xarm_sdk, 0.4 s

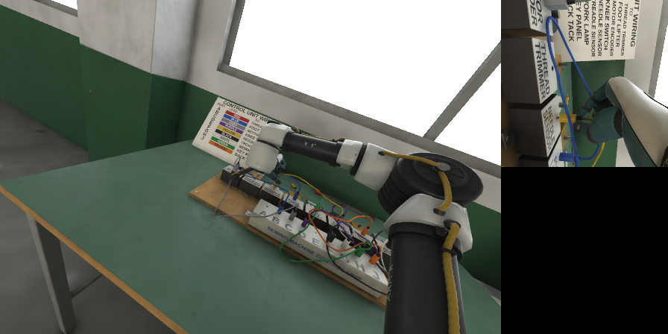R 471 -630 108, -41 -66 -63, 74 -64 19, 0, tips 15 36 124, 16 58 125, 6 43 74, -10 40 66, -21 39 60. Base. Head -52 10. Camera 266 -78 373, 48 -78 -41, -72 -61 33
arm.set_servo_cartesian([471.5, -630.4, 108.1, 163.0, 48.7, 36.2])
arm.set_gripper_position(0)
arm.move_thumb(15.1, 35.7, 124.5)
arm.move_index(16.4, 57.6, 125.3)
arm.move_middle(6.1, 43.4, 74.3)
arm.move_ring(-9.7, 40.2, 65.7)
arm.move_little(-21.1, 38.8, 59.6)
base.move(0.0, 0.0, 0.0)
head.move(-52.4, 9.7)

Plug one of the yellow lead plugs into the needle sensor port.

arm.set_servo_cartesian([471.4, -629.6, 103.6, 163.0, 48.8, 36.2])
arm.move_thumb(15.3, 45.5, 122.5)
arm.move_index(17.3, 49.0, 123.3)
arm.move_middle(5.9, 43.5, 73.7)
arm.move_ring(-9.7, 40.2, 64.8)
arm.move_little(-20.9, 39.3, 58.6)
